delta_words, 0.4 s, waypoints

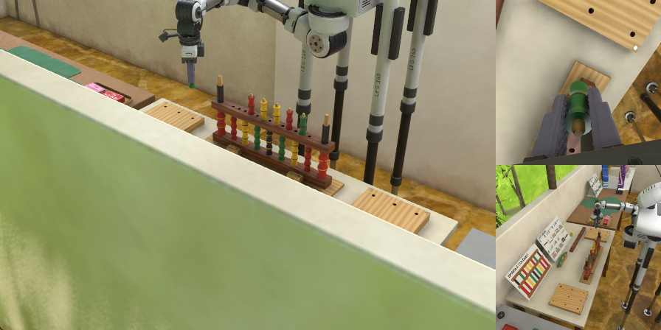R -185 885 1798, -1 100 0, -2 0 100, 20. Base. Camera 1139, 0 57 82, 100 0 0

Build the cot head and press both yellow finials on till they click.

R right 109 up 33 near 50 tipaway 0 close 20 B500500500
